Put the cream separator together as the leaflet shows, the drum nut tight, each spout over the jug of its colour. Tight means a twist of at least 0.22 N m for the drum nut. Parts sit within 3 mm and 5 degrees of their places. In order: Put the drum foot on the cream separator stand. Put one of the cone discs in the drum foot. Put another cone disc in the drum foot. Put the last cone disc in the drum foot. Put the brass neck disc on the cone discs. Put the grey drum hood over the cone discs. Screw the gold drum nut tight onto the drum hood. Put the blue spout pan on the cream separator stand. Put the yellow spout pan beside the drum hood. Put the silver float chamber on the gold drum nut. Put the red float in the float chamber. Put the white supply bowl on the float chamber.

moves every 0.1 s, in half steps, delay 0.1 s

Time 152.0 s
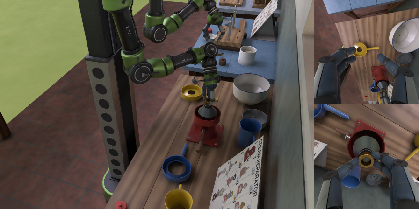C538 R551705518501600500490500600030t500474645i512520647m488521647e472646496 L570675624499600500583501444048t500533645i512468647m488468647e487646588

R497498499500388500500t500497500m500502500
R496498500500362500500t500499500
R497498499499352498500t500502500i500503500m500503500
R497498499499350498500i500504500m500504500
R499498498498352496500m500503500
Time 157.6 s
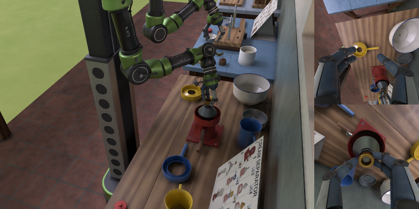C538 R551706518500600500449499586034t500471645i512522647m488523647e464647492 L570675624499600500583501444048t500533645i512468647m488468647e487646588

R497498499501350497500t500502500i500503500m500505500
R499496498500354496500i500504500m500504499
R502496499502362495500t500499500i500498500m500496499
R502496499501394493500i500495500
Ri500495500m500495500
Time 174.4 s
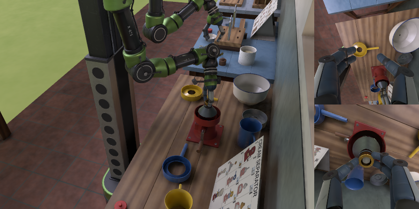C538 R551707518500600500495500600028t500474645i512520646m488520647e473646497 L570675624499600500583501444048t500533645i512468647m488468647e487646588

R497498499500406500500t500497500i500503500m500503500
R497498497500374500500t500498500
R497498497499358498500i500501500
R497498497499352498500t500501500i500502500m500502500
R497498499500350496500t500502500i500503500m500504500
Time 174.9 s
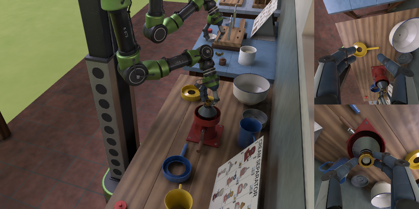C538 R551707518499600501432499574034t500472645i512523646m488523647e461647491 L570675624499600500583501444048t500533645i512468647m488468647e487646588

R499498498500356496500t500501501
R500498500500364496500t500499501i500500501m500499500
R502496499502394495500i500496501m500495500
R502496499502436495500t500499500
Ri500494500m500495500
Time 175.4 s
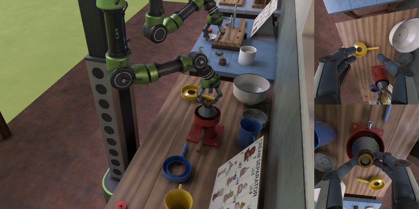C538 R551707517499600500400499493035t500471646i512523647m488523647e452647487 L570675624499600500583501444048t500533645i512468647m488468647e487646588

R500498500501492497500t500501500i500498500m500498500
R498500501500524500500t500505499i500497499m500498499
R498500501500566500500t500508498i500495498m500495498
R498500501500602500500t500510497i500493497m500493497
R500498500499628498500m500494498
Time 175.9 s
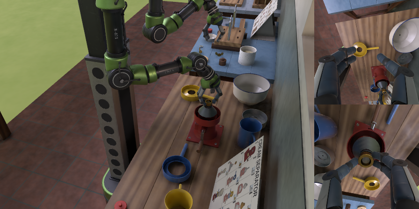C538 R551707518499600500400499504029t500474645i512519646m488519646e454647488 L570675624500600500583501444048t500533645i512468647m488468647e487646588

R500498500499642498500t500509498i500493498m500494499
R502498499499650498500
R501498497499652498500
R499498498497652499500m500494498
R499498498497634499500t500505499i500496499m500496499
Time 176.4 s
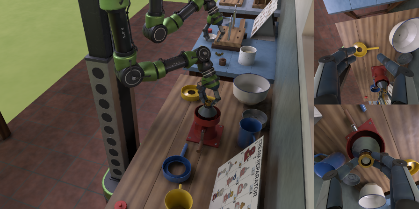C538 R551707518500600502447498585027t500475645i512519646m488519646e467647494 L570675624500600500583501444048t500533645i512468647m488468647e487646588

R499498498496590500500t500501500i500499500m500499500
R499496498498528501500t500498500i500501500m500501500
R497498499498456501500t500497500i500502500m500502500
R497498497500402500500m500502500
R497498497500368500500
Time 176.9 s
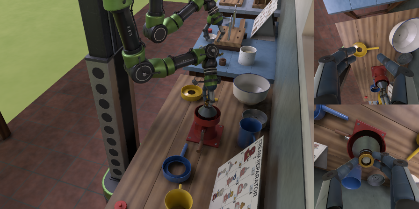C538 R552707518500600500477500597032t500472645i512521647m488521647e469646495 L570675624499600500583501444048t500533645i512468647m488468647e487646588

R497498497499354498500t500501500
R497498499499350498500t500503500
R499498498498350496500t500502500i500504500m500504500
R499498498500358496500t500501500
R499496498502370495500t500499500i500496500m500496500
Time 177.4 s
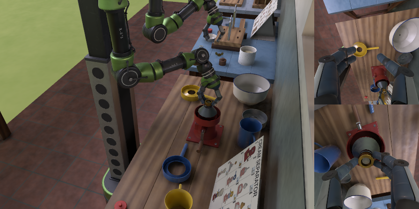C538 R551707518498600500406498535034t500473645i512523647m488524647e456647488 L570675624499600500583501444048t500533645i512468647m488468647e487646588

R500496500502406495500i500495500m500495500
Ri500495500m500495500
Ri500499500m500499500
R500498500501500497500t500504499i500498499m500498499
R500498500501536497500t500507498i500495498m500495498
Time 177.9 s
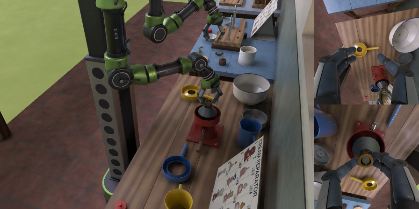C538 R551707517500600500401500485032t500472645i512520647m488521647e452647487 L570675624500600500583501444048t500533645i512468647m488468647e487646588

R500500500500576500500t500510498i500493498m500493498
R500498500500610500500t500507498i500494498m500494498
R500498500500630500500t500507499
R500498500499642498500i500494498
R500498500499646498500
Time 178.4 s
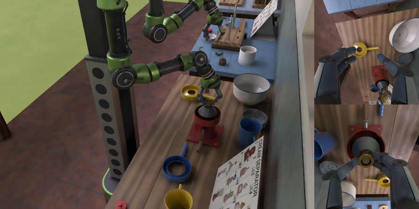C538 R551707518499600501410499543028t500474645i512519646m488519646e458647489 L570675624499600500583501444048t500533645i512468647m488468647e487646588

R499498498497620497500t500504499i500497499m500497499
Rt500500499i500501500m500501500
R499498498497506499500t500498500i500502500m500501500
R500498500500438500500t500497500i500502500m500501500
R498498501500390500500t500498500
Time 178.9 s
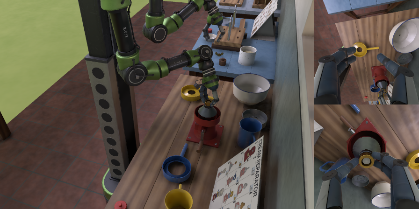C538 R551707518500600500445500584031t500473644i512521646m488522646e464647492 L570675624499600500583501444048t500533645i512468647m488468647e487646588

R497498499500366500500t500499500
R497498497499360498500t500502500i500502500m500502500
R499498498500362496500i500504500m500504500
R502496499502380495500t500503500
R504496498501420493500
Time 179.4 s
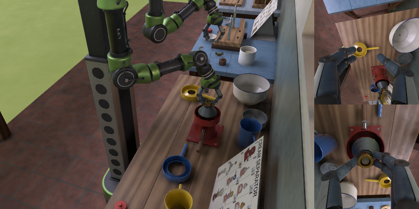C538 R551708518498600500401498510035t500472645i512524646m488524646e453647488 L570675624499600500583501444048t500533645i512468647m488468647e487646588

Rt500503500
hold
Rt500502500
hold
hold
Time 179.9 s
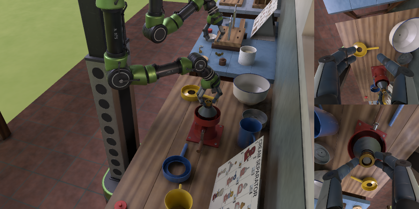C538 R552707517501600500401501484034t500475645i512525646m488526646e452647487 L570675624500600500583501444048t500533645i512468647m488468647e487646588

Rt500499500i500496500m500495500
R496498500501502502500
Ri500496500
R498498501500506500500i500496500m500495500
R498498501500520500500t500499500i500496500m500495500
R498500501500534500500i500499500m500501500
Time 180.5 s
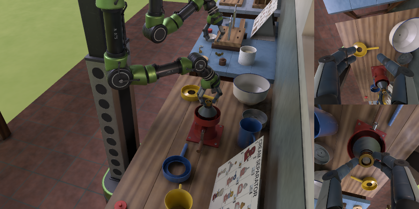C538 R551707517500600500401500486030t500473645i512521646m488521647e452647487 L570675624500600500583501444048t500533645i512468647m488468647e487646588

R498500501500546500500t500510498i500494498m500493498
R500500500500552500500t500521493i500487495m500485494
R500498500500554500500t500522492i500485495m500483494
R500498500500556500500t500521492i500485494m500482493
R498498501499556498500t500523491i500483493m500480492
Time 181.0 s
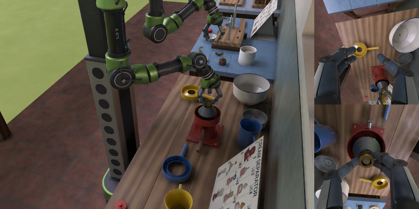C538 R551707517500600500402500518027t500476644i512519646m488520646e454647488 L570675624499600500583501444048t500533645i512468647m488468647e487646588

R498498501499554498500t500525490i500482493m500477491
R499498503499544498500
R501498502500534500500
R501498502500526500500
R501498502500522500500
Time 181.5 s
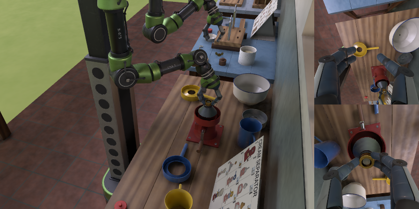C538 R551708517500600500412500547025t500477644i512517645m488521646e457647489 L570675624500600500583501444048t500533645i512468647m488468647e487646588

R498498501500496500500
hold
hold
hold
hold
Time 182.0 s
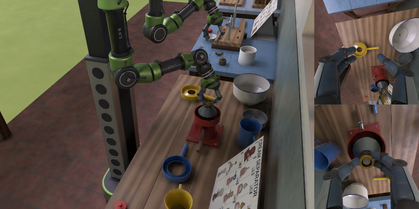C538 R551708517500600500411500546025t500477644i512517645m488521646e457647489 L570675624500600500583501444048t500533645i512468647m488468647e487646588

Rt500516494i500489496m500484494
Rt500504499i500497499m500496499
Rt500499500i500501500m500501500
Rt500498500i500502500m500502500
Rt500497500i500503500m500503500
Rt500495500i500507500m500507500
R497500499t500494501i500510501m500507500
Rt500496501
Rt500499501i500505501
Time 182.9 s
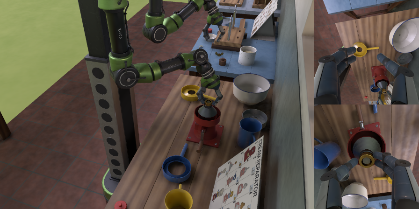C538 R551707517500600500411500546042t500469645i512527646m488529647e457647489 L570675624499600500583501444048t500533645i512468647m488468647e487646588

hold
Rt500497501i500504501m500504501
Rt500478502i500522502m500522502
Rt500452496i500548496m500548496
Rt500441486i500556489m500556489
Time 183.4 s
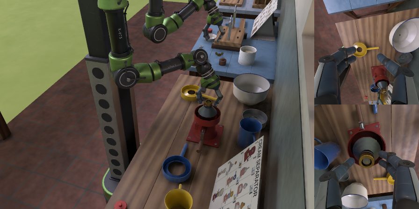C538 R551708517500600500411500546087t500447648i512551649m488551649e457647489 L570675624499600500583501444048t500533645i512468647m488468647e487646588

Rt500450480i500550481m500550481
Rt500471483i500531483m500531483
Ri500515489m500515489
hold
hold
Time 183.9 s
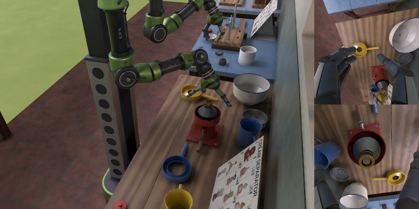C538 R551708517500600500411500546126t500398627i512601630m488602630e457647489 L570675624500600500583501444048t500533645i512468647m488468647e487646588

R497476499t500501501i500500499m500499500
R494456496500504500500t500505504i500497503m500496503
R479454474500526500500t500508505i500492504m500492504
R460470449501552502500t500511508i500487508m500488507
R438494422503576501500t500511507m500489506
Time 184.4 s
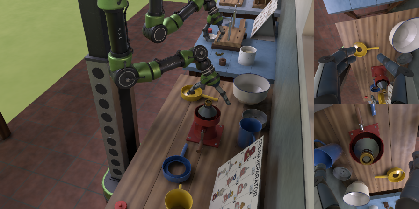C538 R549702514500600500417500556126t500405633i512594634m488594634e455647488 L570675624499600500583501444048t500533645i512468647m488468647e487646588

R427512405503588503500t500510507i500489507m500489507
R421526401503594503500t500507505i500494504m500490507
R422536404502594504500t500505503i500495503m500496503
R428542413501596502500t500505503i500496503m500496503
R434548423501596502500m500497502
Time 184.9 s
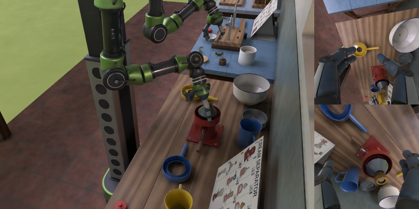C538 R535707495499600504466496594126t500416640i512584640m488583641e446646486 L570675624500600500583501444048t500533645i512468647m488468647e487646588

R444550432503596501500i500497503
R449552439503596501500t500506503i500495502m500494503
R455550443503596501500t500515506i500489505m500488505
R457550448502596499500t500499500i500499500m500501500
R463548450502596499500t500495498m500504498
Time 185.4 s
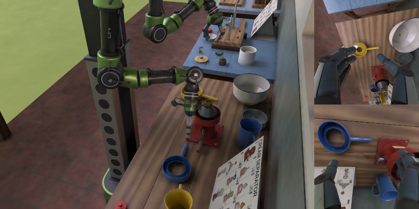C538 R525717483503600506532493595126t500427645i512575645m488574646e444646488 L570675624500600500583501444048t500533645i512468647m488468647e487646588

R464546454502596499500
R469544455502596499500
R469542456502596499500
R472540457502596499500
R474538459500596500500
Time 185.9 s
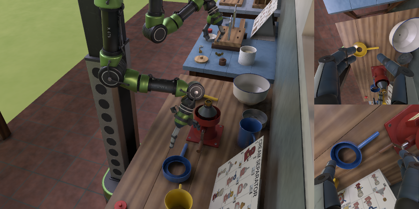C538 R519726474507600505583491555126t500419642i512579643m488580643e447646491 L570675624500600500583501444048t500533645i512468647m488468647e487646588

R475536460500596500500
R478534462500596500500
R478532462499596498500
R480530463499596498500
R480526463500596500500
